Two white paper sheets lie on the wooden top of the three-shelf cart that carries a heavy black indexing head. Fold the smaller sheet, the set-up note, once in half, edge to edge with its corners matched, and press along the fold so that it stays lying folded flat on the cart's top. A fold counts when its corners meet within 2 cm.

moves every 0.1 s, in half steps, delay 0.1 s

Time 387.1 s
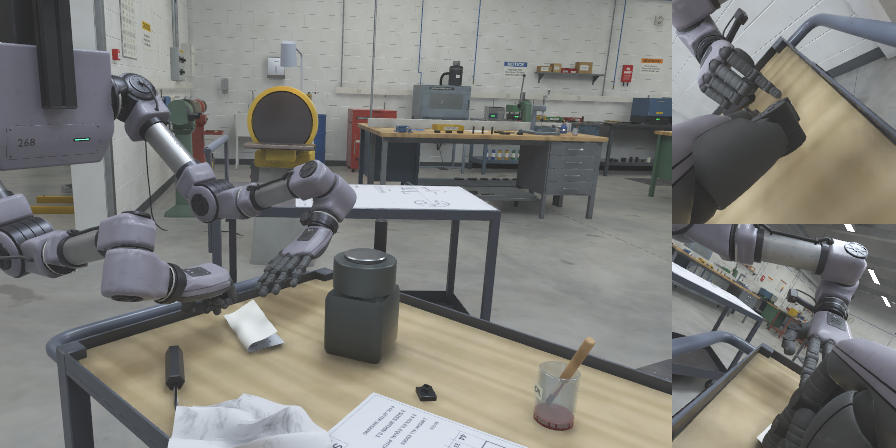C514 R447599488524587543559452565000t521544580i520547624m505543575r489540566l473538560e359574496 L483600517507598481566510575042t556408568i530357597m505347602r480355597l456378585e427566577

R500500500
hold
Lt501500500
Lt502500500
R500500497
Lt499500500
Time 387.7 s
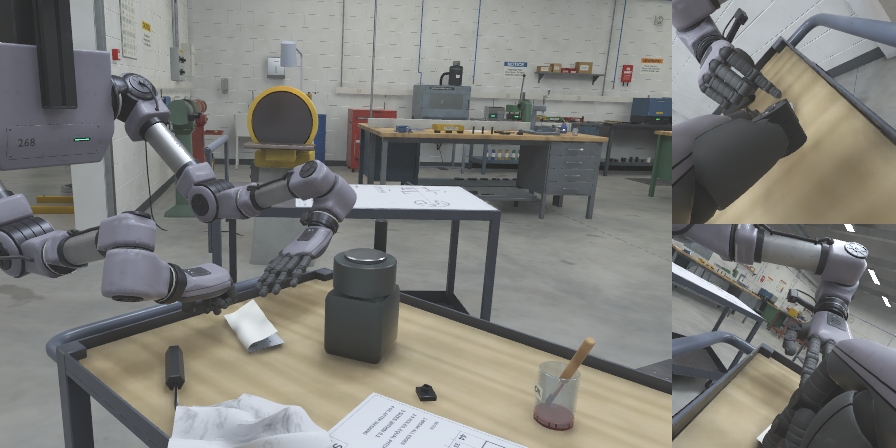C514 R447599489524587543559452565000t521544580i520547624m505543575r489540566l473538560e359574496 L483600517507598481566510575042t556409568i530357597m505347602r480355597l456378585e427566577

R500500500
hold
L499500499
L490502493t501500500
L481504485499502499500t502500500
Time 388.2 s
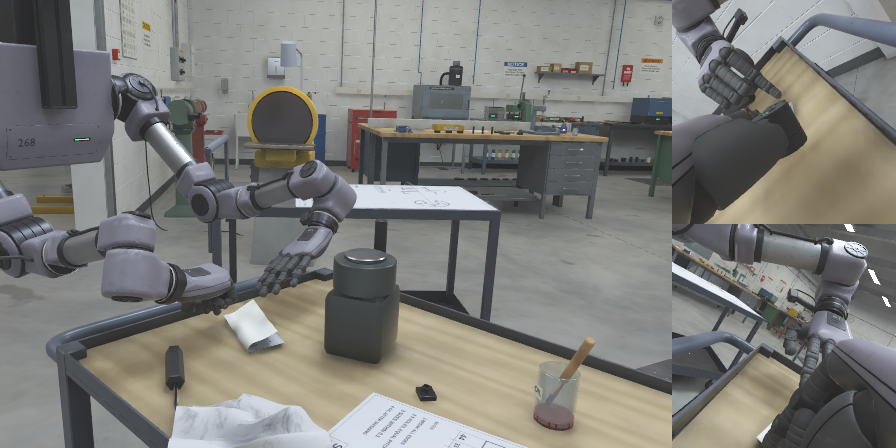C514 R447599488524587543559452565000t521544580i520547624m505543575r489540566l473538560e359574496 L483600517507598481566510575042t555409568i530357597m505347602r480355597l456378585e427566577

L475508482497502497500
L477514481496500496500t499500500
L483522485
L490526493
L497528497
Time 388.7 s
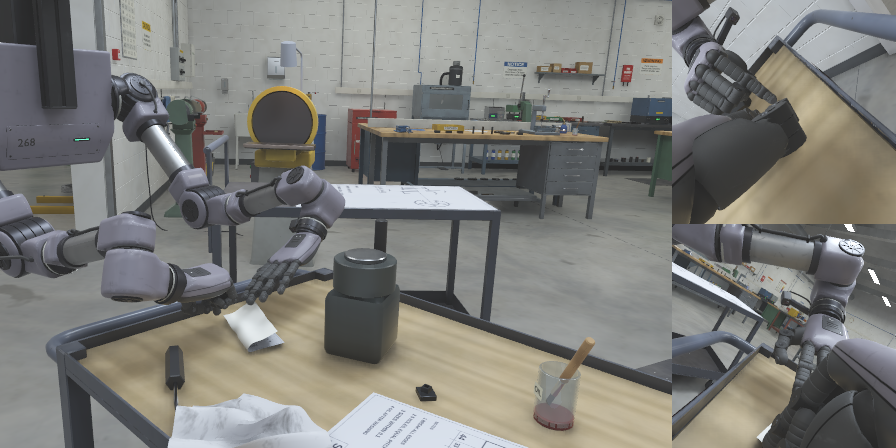C514 R447599488524587543559452565000t521544580i520547624m505543575r489540566l473538560e359574496 L477603512509597479566510574042t555409568i530357597m505347602r480355597l456378585e422570575

L501528501t501500500
L503526503t502500500
L503524503
L501520501t499500500
L500516500
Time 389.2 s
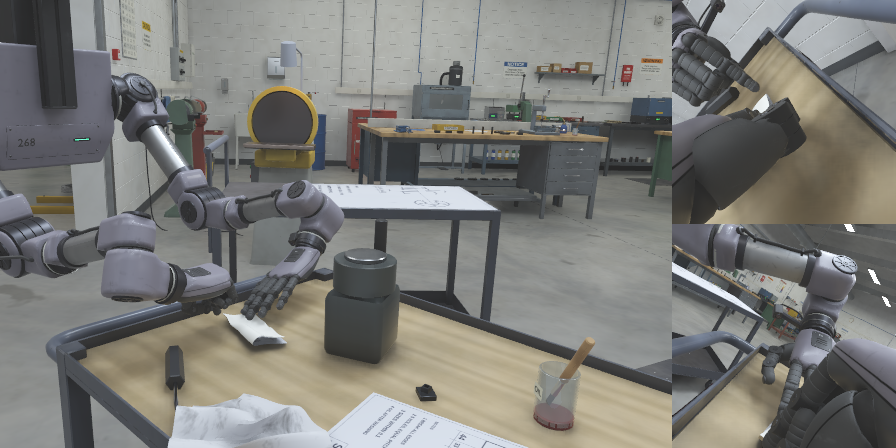C514 R447599488524587543559452565000t521544580i520547624m505543575r489540566l473538560e359574496 L477611512509597478566510574042t556409568i530357597m505347602r480355597l456378585e422570576

L500510500
L499510501
L499508501t501500500
Lt502500500
hold
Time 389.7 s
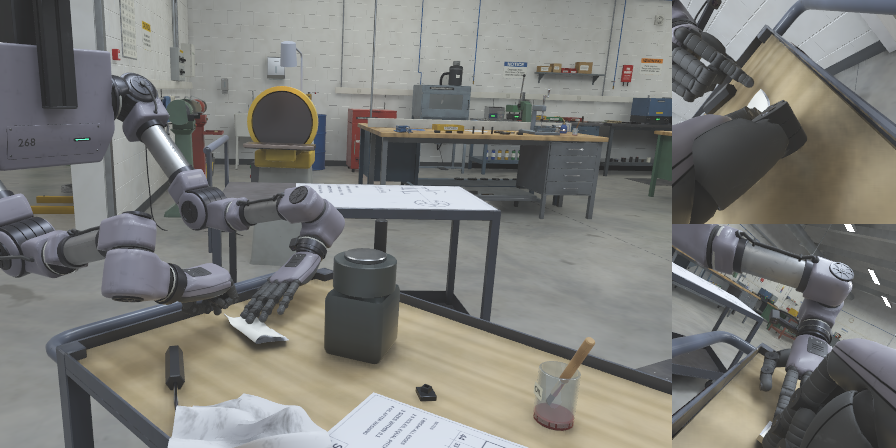C514 R447599488524587543559452565000t521544580i520547624m505543575r489540566l473538560e359574496 L477613512508597477566512574044t555409568i531354594m505345600r480355597l456378585e422570576

Lt499500500
R500500500
R507500504
R515500510
R517502512 Lt501500500
R514506512 Lt502500500
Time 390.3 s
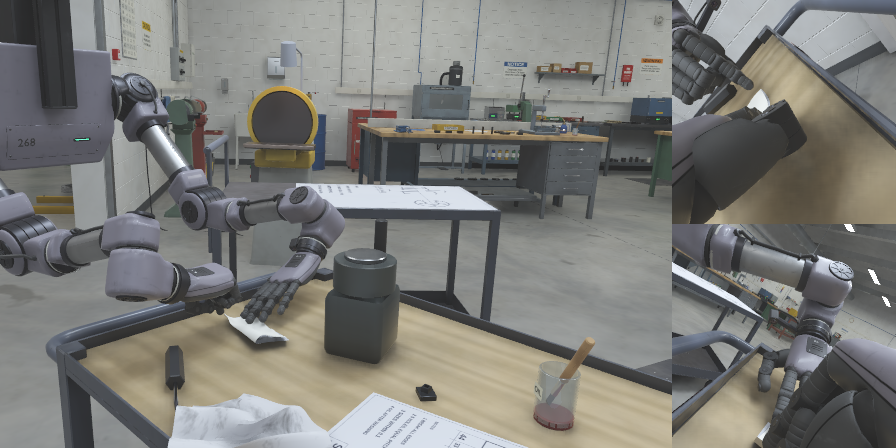C514 R449599489524587543559452565000t521544580i520547624m505543575r489540566l473538560e360573497 L477613512508597477566512574044t554409568i531354594m505345600r480355597l456378585e422570576

R507510507
R501516501 Lt499500500
R496518498
R494516497
R496514498
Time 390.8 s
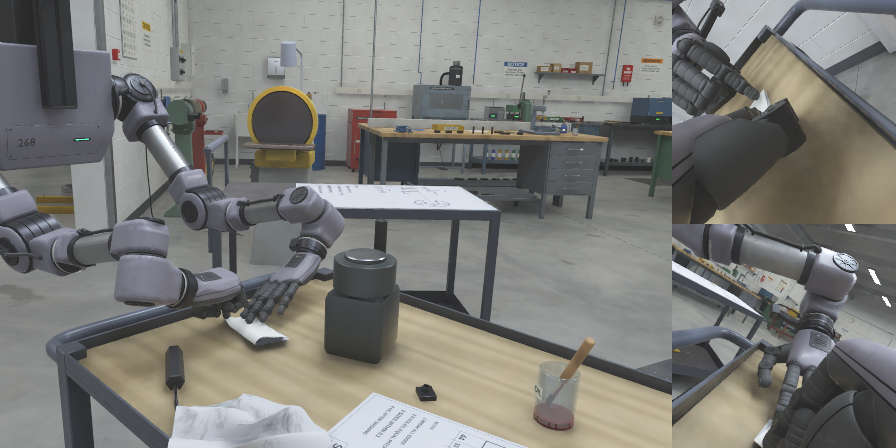C514 R451602491524587543559452565000t521544580i520547624m505543575r489540566l473538560e361572497 L477613512508597477566512574044t555409568i531354594m505345600r480355597l456378585e422571576

R497508497i500501500 Lt501500500i499504505
R494504497 Lt502500500i499507508
R493502496 Li499510511
R492502494i500501501 Lt499500500i499511512
R493504496 Li499512512
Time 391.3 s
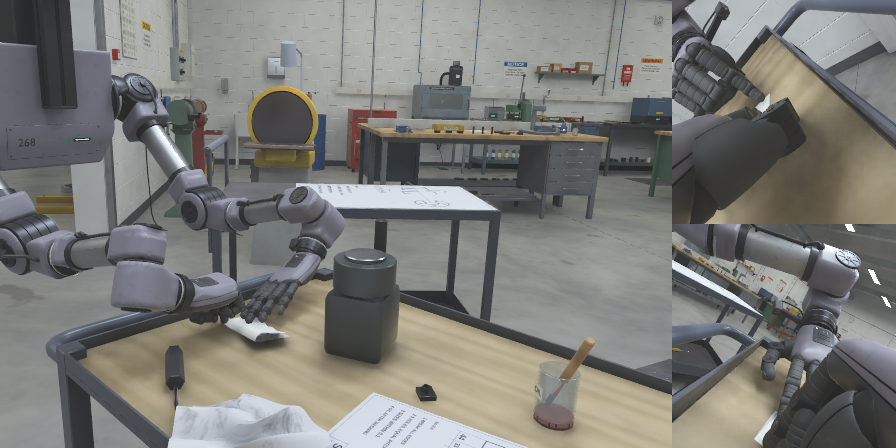C514 R450604490524587543559452565000t521544580i520547625m505543575r489540566l473538560e360572497 L477613512508597477566512574044t556409568i531355594m505345600r480355597l456378585e422571576

R496504498i500499500 Li499512512
Ri500499499
Lt501500500i499512511
Ri500498499 Lt502500500
R499502501i500499500 Li499511511
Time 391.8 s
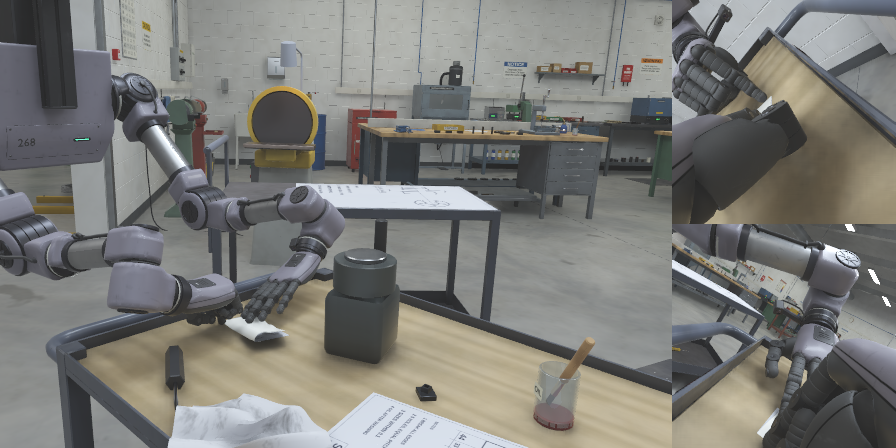C514 R449604489524587543559452565000t521544580i520547625m505543575r489540566l473538560e360573496 L477612512507597477566513574042t555408568i530357597m505346602r480355597l456378585e422570576

Lt499500500i499508509
Ri500501500 L498510504506498495500i499507508
R499506501i500499500 L498508504509498495500
Ri500501500 L496508504509498495500
R499506501501500501500i500501500 L493508501t501500500i499508508
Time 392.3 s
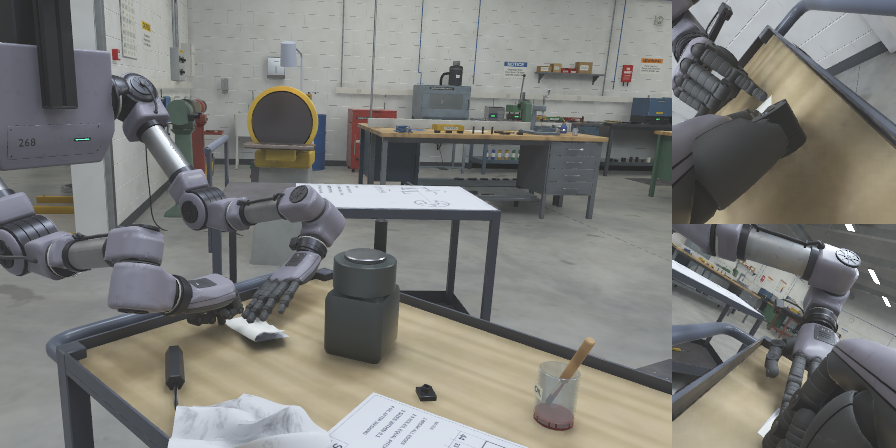C514 R449604489524587543559452565000t521544580i520546624m505543575r489540566l473538560e360573496 L478612512508597478566512574042t555408568i530356596m505346602r480355597l456378585e422570576

L490510498506500495500t503500500i499507507
Ri500502501 L489512497t502500500i499506506
Ri500503501 L486512497t499500500i499506506
Ri500502501 L483512497
Ri500499500 L483514497
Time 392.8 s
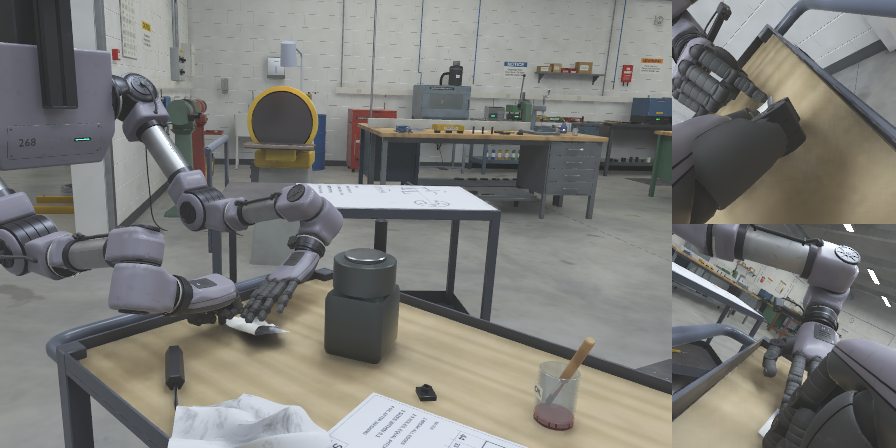C514 R449604489523587544559451564000t521544580i520547624m505543575r489540566l473538560e360573496 L477612511509597478565511575042t556408568i530357597m505347602r480355597l456378585e421571576

Ri500501500 L485514495i500504504
Ri500501500 L486514497t501500500i500502503
Ri500501500 L487514498t502500500
Li500503504
Ri500501501 Lt499501500
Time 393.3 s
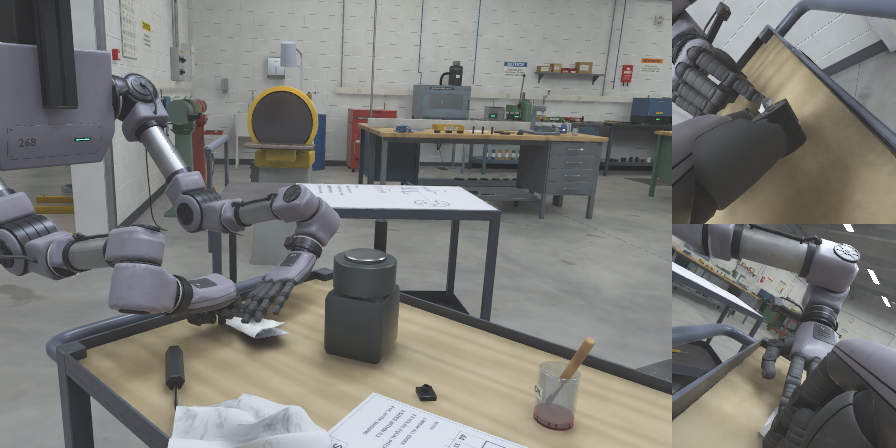C514 R449604489523587544559451564000t521544580i520546624m505543575r489540566l473538560e360573496 L475612510509597478565511575042t556408568i530356597m505346601r480355597l456378585e419572575

R497508503i500501501
hold
L484512498506502495500i499505505
Ri500502501 L479512495t501499500i500504504
Ri500503501 L477514496t502499500i500503503
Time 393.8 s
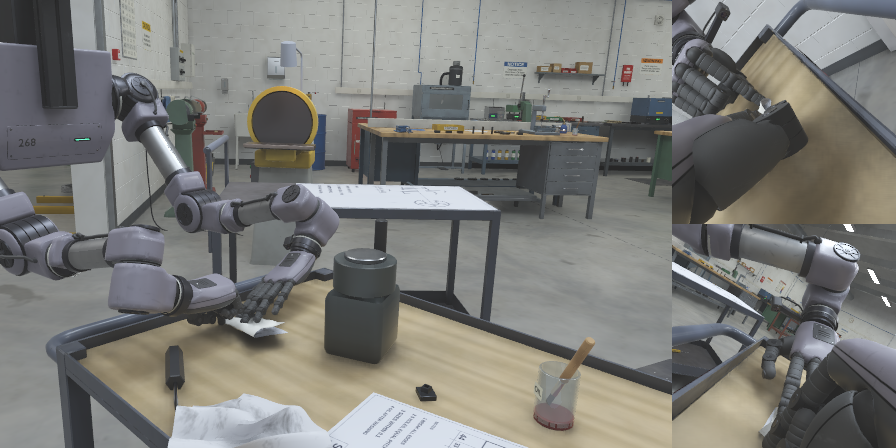C514 R449604489523587544559451564000t521544580i520545624m505543575r489540566l473538560e360573496 L475612510509597478565511575043t555409568i530357597m505346601r480355597l456378585e419572575

L480514497i500503503
Ri500504501 Lt499500499
L486514500i500502502
hold
Ri500505502 Li500501502
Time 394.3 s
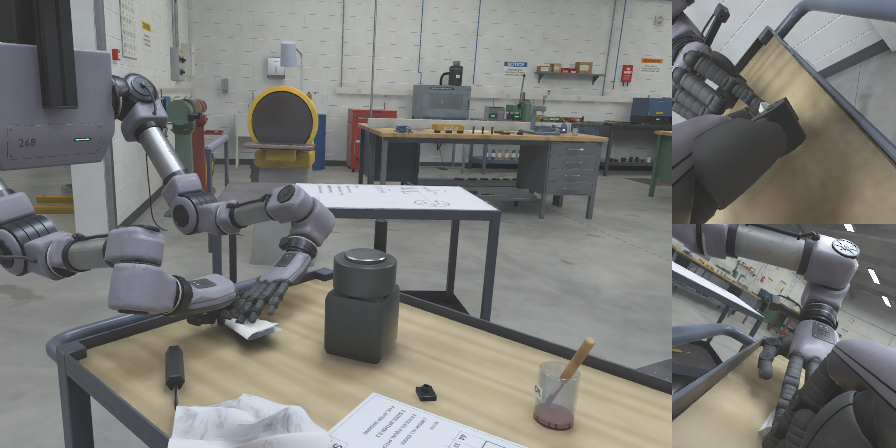C514 R449604489523587544559452564000t521544580i520545624m505543575r489540566l473538560e360573496 L473612509509597478565511575042t555408567i530357597m505346602r480355597l456378585e417573574

L491512503506504495500t501500501i500503504
Lt502500501i499504505
Ri500506502 Lr500500501
Lt499500500i499505506
R497502503 L494512505
